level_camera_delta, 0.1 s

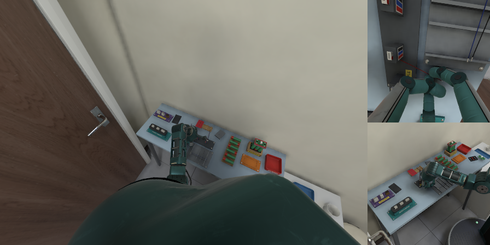R 39 806 406, 3 100 2, -78 4 -63, 11, tips 0 21 122, 9 5 153, -8 5 153. Base. Head -35 55. Camera 824, 0 82 57, 100 0 0

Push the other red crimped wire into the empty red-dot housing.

R500497500500500500501t500501499i500500500m500500500 B500500500
